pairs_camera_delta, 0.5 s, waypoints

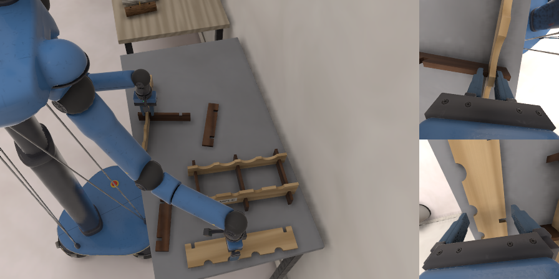R 78 385 1337, -2 54 84, -18 -83 53, 94. L -278 -125 1649, -2 54 84, -100 0 -2, 28. Base. Camera 1383, 2 -54 -84

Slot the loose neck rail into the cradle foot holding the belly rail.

R: position x=+0 y=+18 z=+29 | L: position x=+21 y=-31 z=-48 rotation rx=-0.1 ry=+6.3 rz=-2.3 grip=+12 | base forward=+0 left=+0 turn_left=+0.0
